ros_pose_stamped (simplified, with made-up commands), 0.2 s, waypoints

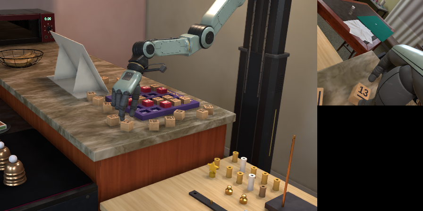R 850 141 59, 7 3 -100, 92 39 8, 26, tips 19 25 149, 19 88 150, 8 52 89, -13 49 79. Base. Camera 1623 1278 585, -59 -73 -33, -78 62 4
pose: {position: {x: 0.8498, y: 0.1411, z: 0.0594}, orientation: {x: 0.550, y: 0.834, z: 0.032, w: 0.024}}
gripper: {position: 0.0262}
thumb: {thumb_x: 0.0191, thumb_y: 0.0249, thumb_z: 0.1485}
index: {index_x: 0.0194, index_y: 0.0882, index_z: 0.1496}
middle: {middle_x: 0.0078, middle_y: 0.0523, middle_z: 0.0894}
ring: {ring_x: -0.0132, ring_y: 0.0486, ring_z: 0.0794}
base: {forward: 0.0000, left: 0.0000, turn_left: 0.000}

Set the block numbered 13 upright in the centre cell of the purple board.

pose: {position: {x: 0.8520, y: 0.1414, z: 0.0581}, orientation: {x: 0.551, y: 0.834, z: 0.036, w: 0.026}}
gripper: {position: 0.0264}
thumb: {thumb_x: 0.0191, thumb_y: 0.0250, thumb_z: 0.1486}
index: {index_x: 0.0193, index_y: 0.0877, index_z: 0.1494}
middle: {middle_x: 0.0074, middle_y: 0.0529, middle_z: 0.0900}
ring: {ring_x: -0.0131, ring_y: 0.0486, ring_z: 0.0795}
base: {forward: 0.0001, left: 0.0000, turn_left: 0.000}
